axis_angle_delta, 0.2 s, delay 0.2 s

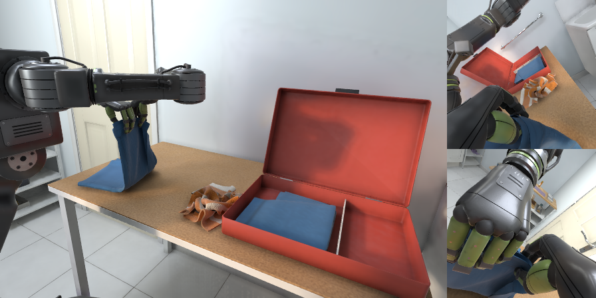R 446 -64 240, -2 7 -100, -2 100 7, 0, tips 17 46 121, 22 61 126, 3 58 125, -12 54 121, -27 56 109. L 345 -89 242, 5 -25 -97, -22 94 -26, 0, tips 14 -47 121, 21 -59 126, 4 -57 125, -13 -52 122, -27 -53 109. Base. Camera -293 -843 501, 84 44 -33, 48 -88 4

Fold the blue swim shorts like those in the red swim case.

right position: -1.3 6.1 -0.5; rotation: -0.96 -0.20 0.21 2.7; thumb: 0.1 1.9 -0.9; index: -0.2 -1.8 -0.7; middle: 0.1 -0.6 -0.3; ring: 0.0 0.1 0.0
left position: -1.2 6.1 -0.5; rotation: -0.81 -0.17 0.56 1.2; thumb: 0.4 -2.0 -1.0; index: -0.1 1.8 -0.7; middle: 0.1 0.8 -0.4; ring: 0.0 0.0 0.0; little: 0.0 0.0 0.0
base: 0.0 0.0 0.0
